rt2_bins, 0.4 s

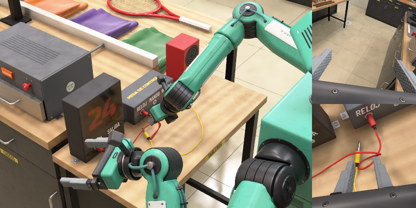R 610 -13 943, 56 -14 -82, -25 -97 0, 32. L 407 514 1260, 92 27 -29, 31 -95 9, 110. Base. Camera -247 1037 2040, 50 -62 -60, -78 -62 -2

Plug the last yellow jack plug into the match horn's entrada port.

0 132 143 109 127 127 124 180 128 128 128 128 128 128 0 128 128 128
